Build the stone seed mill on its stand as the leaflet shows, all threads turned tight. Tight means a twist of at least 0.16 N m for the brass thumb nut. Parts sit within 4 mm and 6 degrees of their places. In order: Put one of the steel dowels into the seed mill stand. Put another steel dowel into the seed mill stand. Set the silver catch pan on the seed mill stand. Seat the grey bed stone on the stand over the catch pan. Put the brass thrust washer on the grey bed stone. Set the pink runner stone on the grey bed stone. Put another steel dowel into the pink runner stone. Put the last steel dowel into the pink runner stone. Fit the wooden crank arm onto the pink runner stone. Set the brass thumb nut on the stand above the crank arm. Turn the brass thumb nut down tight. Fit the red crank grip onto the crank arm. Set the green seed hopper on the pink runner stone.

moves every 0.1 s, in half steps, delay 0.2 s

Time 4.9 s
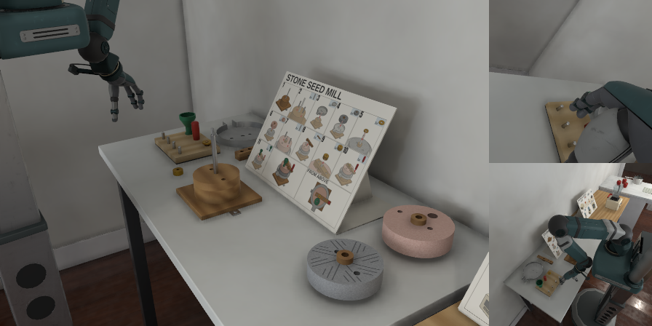C525 R408601570500600500535500594096t515488623i524605624m506606625e416471581

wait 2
Ri501500500
Ri502500500m501500500
Rm502500500
Rm502500500
hold
Ri501500500
hold
Rt500501500i501499500m500499500
R510500505500504500500t500511501i500485501m500488500
R527500512500508500500t500512501i500485501
R544500519500512500500t500515501i500487500m500488500
R557500525500516500500t500513500i500489500m500488500
R565502529500516500500t500513500i500488500m500488500
R569502530500516500500t500513500i500488500m500488500
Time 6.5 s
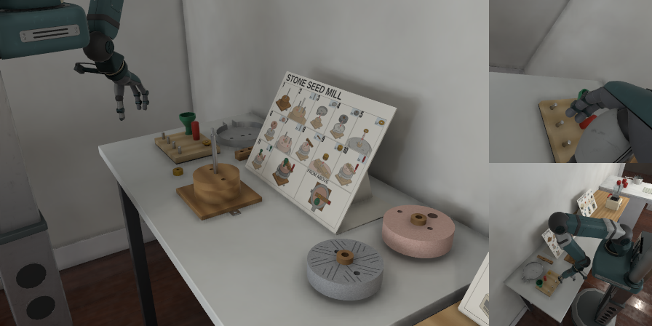C525 R415601573500600500541500591075t515502624i524590625m506593625e422467577

R569504530500516500500t500512500i500488500m500488500
R569506530500514500500t500510500i500488500m500488500
R569506530499512498500t500509500i500488500m500488500
R566508528499512498500t500509500i500495500m500488500
R566512528500510500500t500508500i500496500m500495500
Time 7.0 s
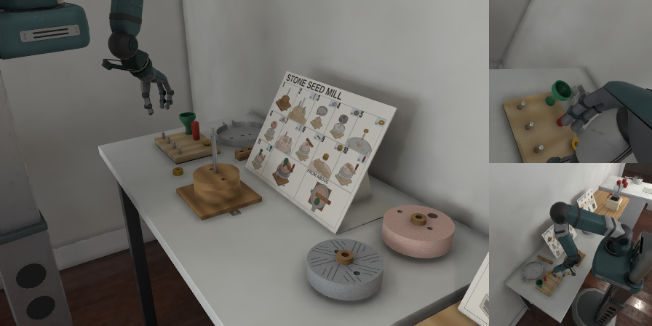C525 R432603581499600500554500584038t515519624i524571625m506574625e431464570

R564516527500510500500t500503500i500498500m500496500
R554520522500508500500t500499500i500499500
R536522513t500506498i499496499m500495498
R519518506501502497500t500501500i500499500m500499500
Rt500507499i500496499m500497499
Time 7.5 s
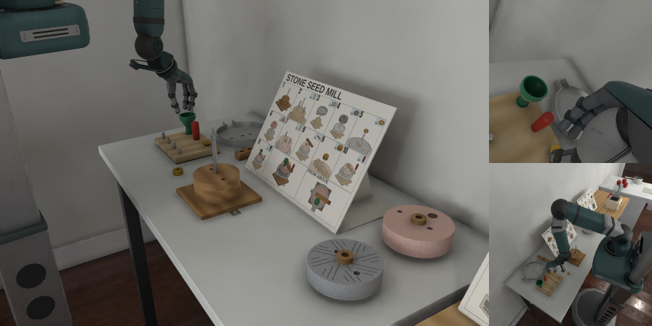C525 R448607589499600500561501579024t515526625i524565625m506566626e437467568

Rt501510498i500495499m500496499
Rt500499500i500501500m500501500
Rt500496501
B495500496
B482500486
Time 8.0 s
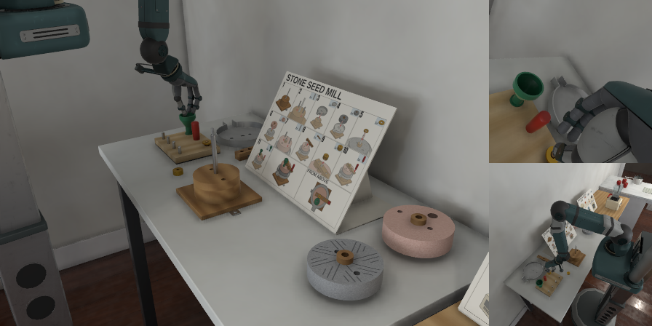C525 R450609589500600500562500579013t516534623i524562625m506562624e438468568

B468501474
B462501469
R496496495 B467501474
B481500486
R504504507
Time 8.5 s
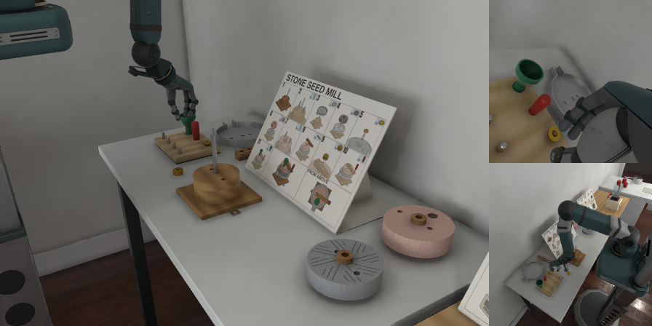C525 R445608576500600500567500574020t515529624i524564625m506565625e431468554

hold
R503502501
hold
hold
hold
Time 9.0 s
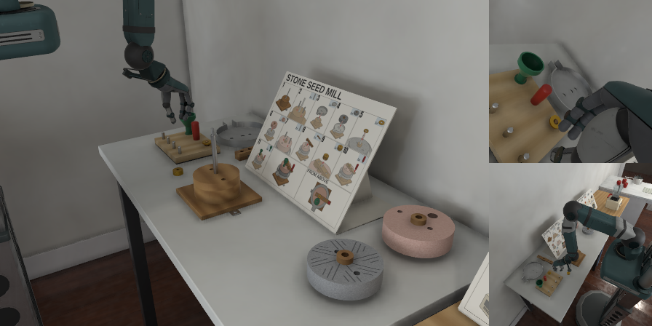C525 R444609574500600500568500573020t515529624i524564625m506565625e430468554

hold
hold
hold
hold
hold
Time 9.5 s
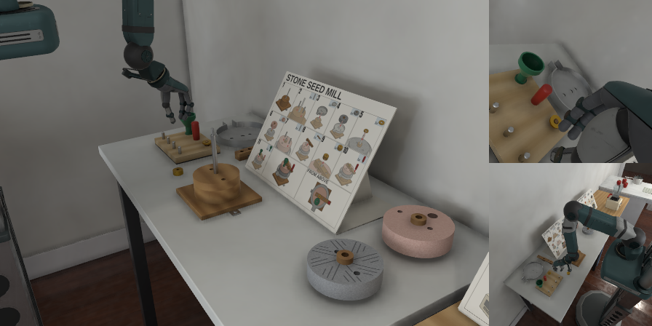C525 R444609574500600500568500573020t515529624i524564625m506565625e430468553

hold
R500498500e497498497
hold
hold
hold
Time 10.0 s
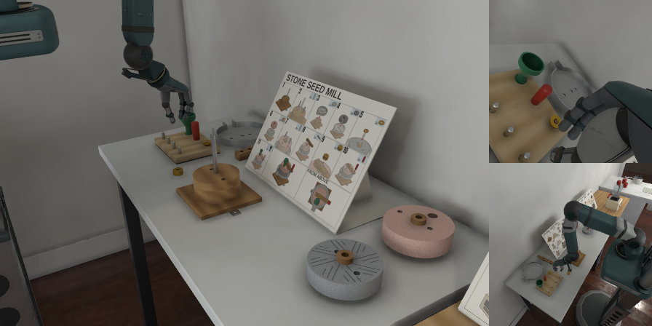C525 R444609574500600500568500573020t515529624i524564625m506565625e430468553

Re493500492
Re493500492
Re493500492
Re493500492
Re493500492
Re493500492
Re493500492
Re493500492
Re493500492
Re493500492
Re493500492
Re493500492
Re493500492
Re492500490
Re492500490
Re493500492
Re493500492
Re493500492
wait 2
R493518498
R486536496500498500500
R487540498
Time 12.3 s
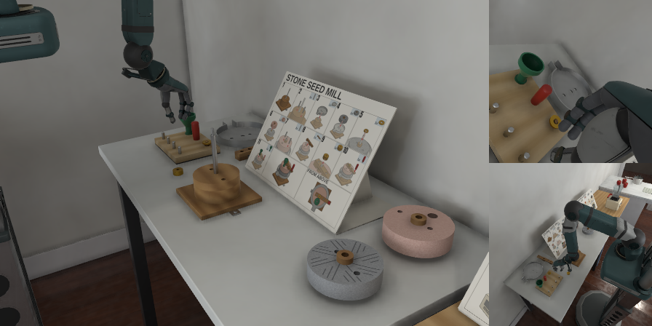C525 R444609574500600500568500573020t515529624i524564625m506565625e430469554

R489534499500498500500
R491520499
hold
R500500500
hold
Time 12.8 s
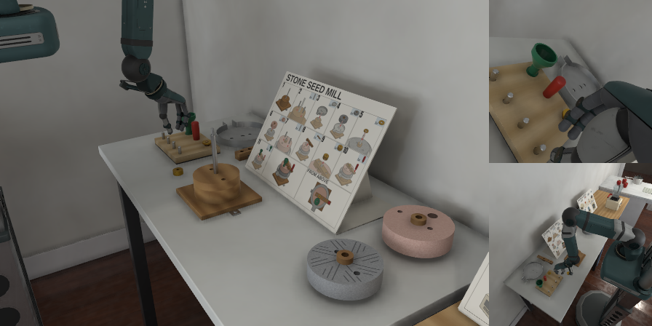C525 R441617573500600500567500574020t515529624i524564625m506565625e431477556

R500504500
R503518503
R506536506
R506552506
R506560504t500506500i500496500m500496500
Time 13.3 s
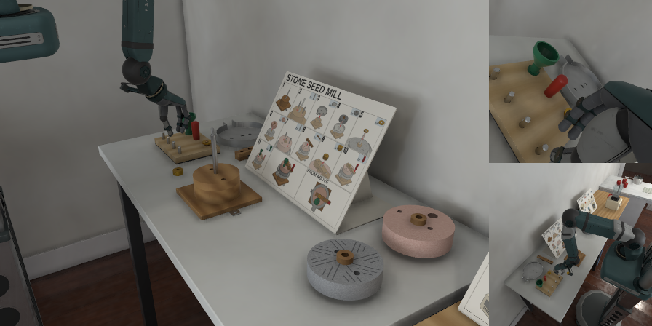C525 R442621574500600500567500574020t515529624i524564625m506565625e431481557

R503552503
R503538501i500496500m500496500
R500520500t500505500i500496500m500496500
R499508498t500504500i500496500m500496500
Rt500504500i500496500m500496500
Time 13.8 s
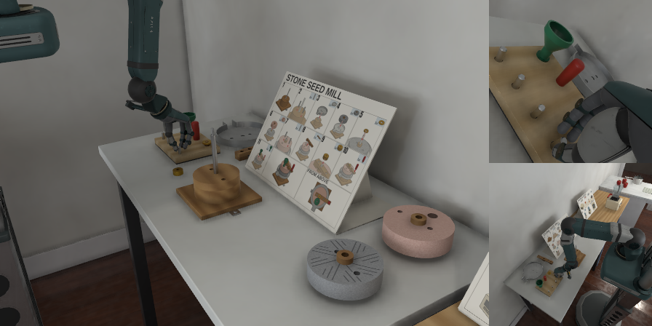C525 R442633574500600500567500574010t515535624i524560625m506560625e432492558

Rt500505500i500495500m500496500
Rt500501500i500495500m500496500
Rt500499500i499500500m500496500
Ri500501499m500495500
Rt500506498i500498499m500500499
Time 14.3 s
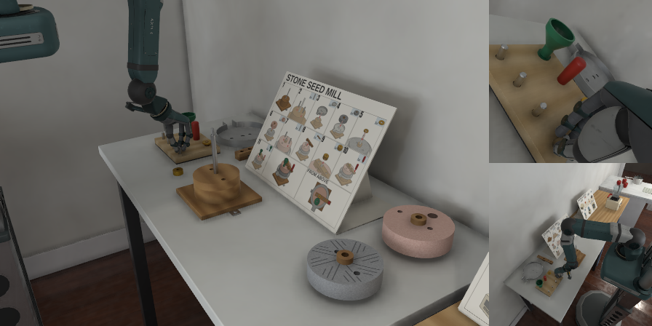C525 R442633574500600500567500574003t515537625i524555626m506555625e432493558

R500496500t500509498i500496499
R500480500t500508499m500500499
R502460499t500506499
R513444496500504500500t501504499
R528432489500508500500
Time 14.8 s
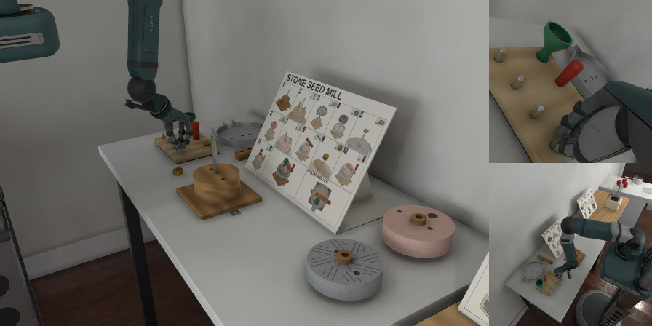C525 R443629574500600500567500574001t515540625i524555626m506555625e432488557

R544424473500514500500
R555420456500518500500
R559424442498520501500
R558428434498522501500t501506498m500498499
R557434426500524500500i499496499
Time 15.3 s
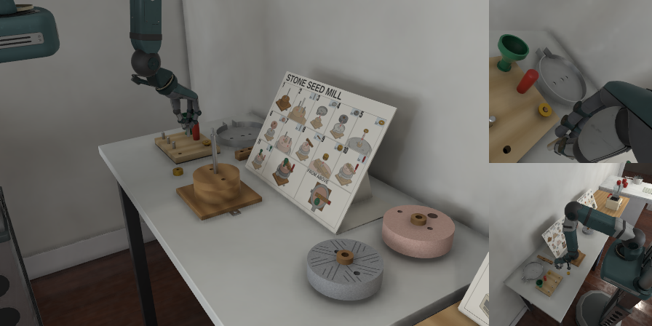C525 R454609566500600500576500565001t515539625i524555625m506555625e437468546

R557440420500526500500
R558444415500526500500
R557450411500526500500
R556456408500528500500
R552464404498528501500
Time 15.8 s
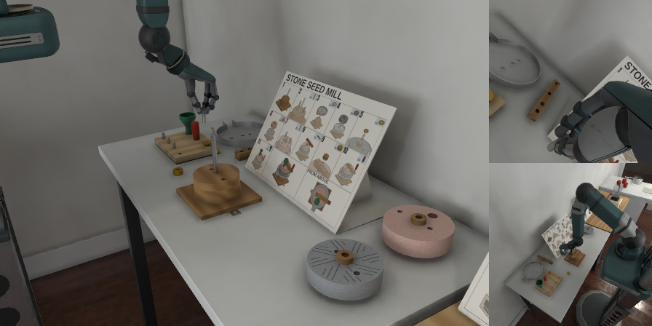C525 R469593545500600500590500544000t515540625i525555626m506555625e440452527

R551472401498528501500
R549484395500528500500
R545504394499528498500
R537528397499528498500
R521558413500522500500
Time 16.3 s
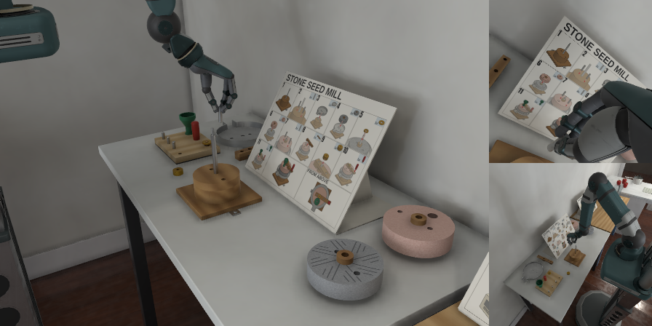C525 R482587520500600500598500519000t515540625i525555626m506555625e444447508

R506582430498516501500
R492594456498510501500
R482592477
R482572489499502498500
R486548496
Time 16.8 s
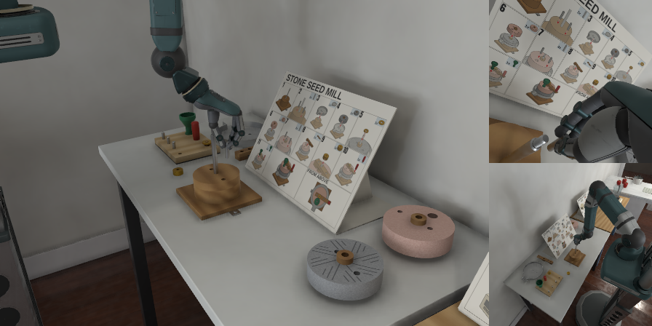C525 R483608505499600500600501506000t515540625i525555626m506555625e455467499

R494524500
R496508501
hold
hold
R499506498
R497514497
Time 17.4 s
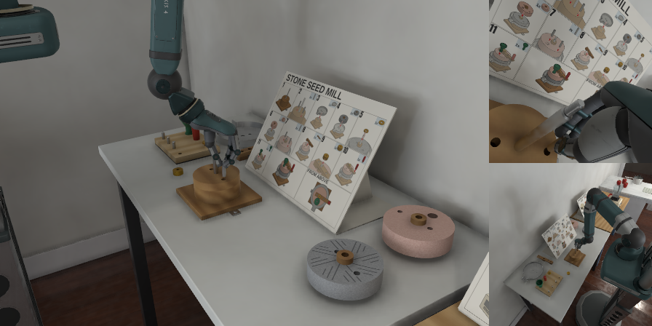C525 R481615504500600500600500506000t515540625i525555626m506555625e457474499

R497518497
R497520497
R499520498
R499522498
R499514498
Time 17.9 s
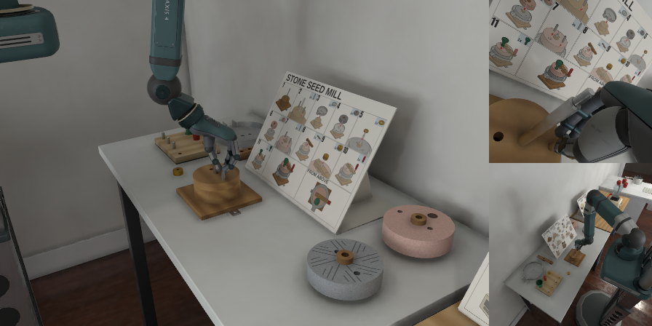C525 R480619503500600500600500505000t515540625i525555626m506555625e459479499

hold
hold
Rt501504499i499497499
Rt500501500i500499500m500499500
R500500500t500499500i500501500m500501500
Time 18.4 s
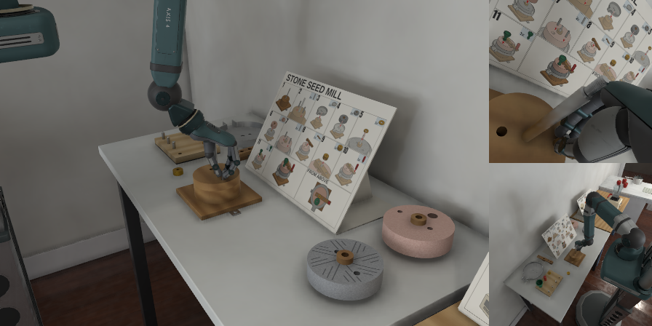C525 R480621503500600500600500505000t515540625i525555626m506555625e459481498

Rt500497500i500503500m500504500
Rt500495500i500505500m500506500
Rt500491500i501510500m500510500
Ri499507500m500506500
Rt500496500
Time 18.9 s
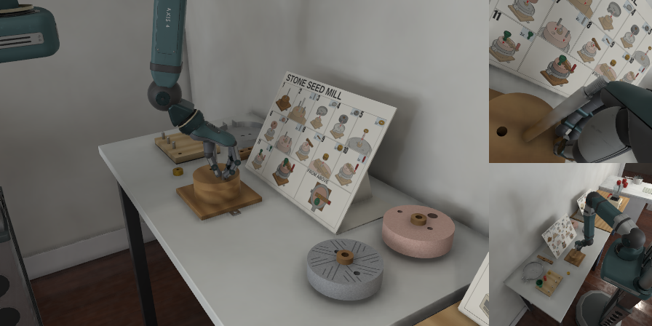C525 R480621503500600500600500505008t515536625i525559626m506559625e459481499

Ri499500500
hold
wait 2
R500480500
R500458500t500499500i500501500
R503432495500502500500
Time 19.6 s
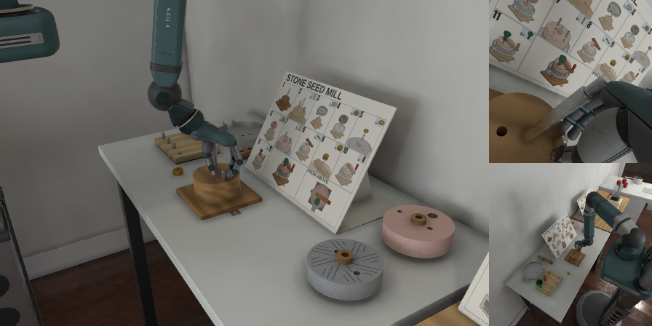C525 R480621503500600500600500505019t515530625i524564626m506564625e459479498

R504412492
R500400500
R492400515500496500500
R477412539500488500500
R466430562498480501500
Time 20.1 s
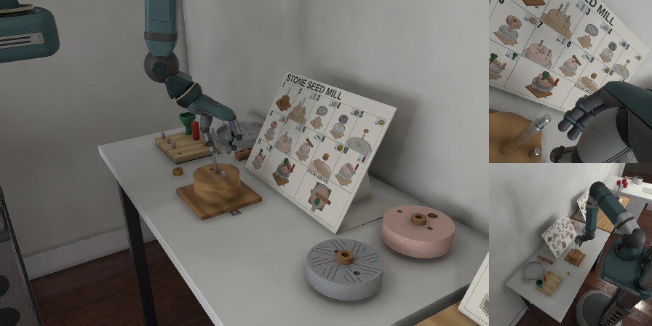C525 R480599503500600500600500505020t515529625i524565626m506564625e450456498

R457454580498474501500
R453476592498470501500
R448496597498468501500
R446508598498466501500
R448518596497466499500
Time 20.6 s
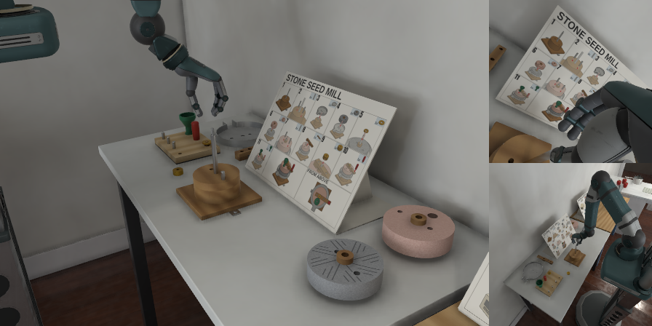C525 R470585522501600498596500527020t515529625i524565626m506564625e441445513

R449526593497464499500
R450532591497464499500
R450534591497464497500
R451536586497464497500
R452538584497464497500
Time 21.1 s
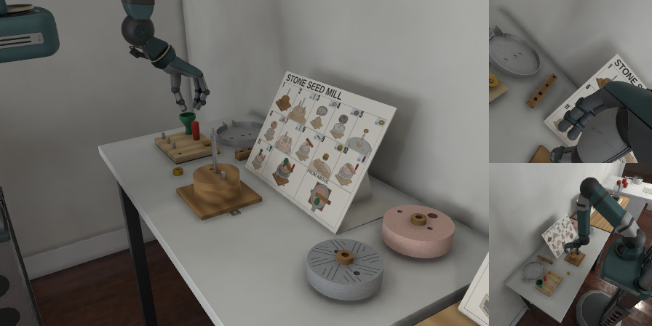C525 R457591545503600496583500556020t515529625i524565626m506564625e437452532

R455542580496466495500
R455546579496466495500
R453548579496464495500
R452552577496464493500
R455556572498468494500
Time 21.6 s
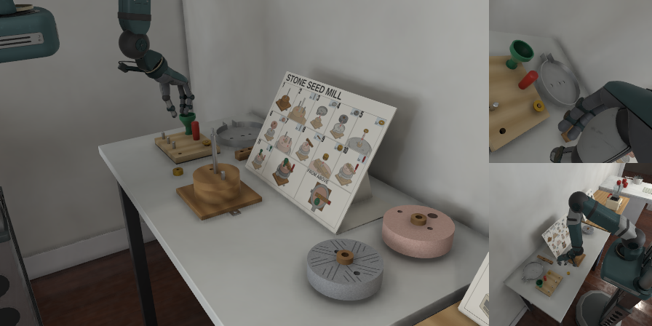C525 R445603566509599493560500580020t515529625i524565626m506564625e430463551

R461554566498472494500
R470542550499480496500
R479528532499488498500
R489514516
R494504506500498500500
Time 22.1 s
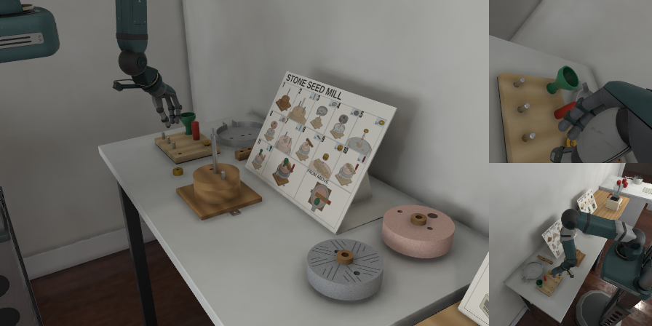C525 R436616583516598493538500592020t515529625i524565626m506564625e423476562

hold
hold
R503518503
R504538507
R504554507
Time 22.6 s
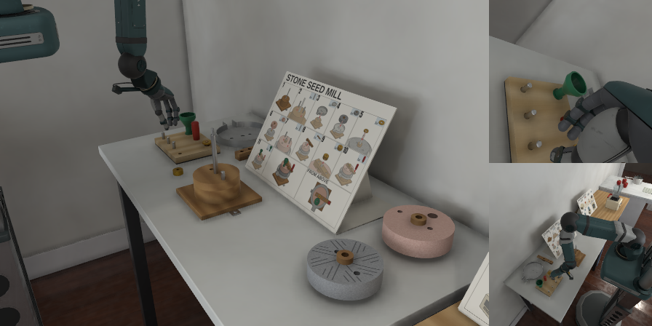C525 R435617584516598493536500593020t515529625i524565626m506564625e422478563

R503560508t500507500i500493500m500495500
R501554504
R500538500t500507500i500493500m500495500
R499520498t500507499i500493499m500495499
Rt500506500i500493500m500495500
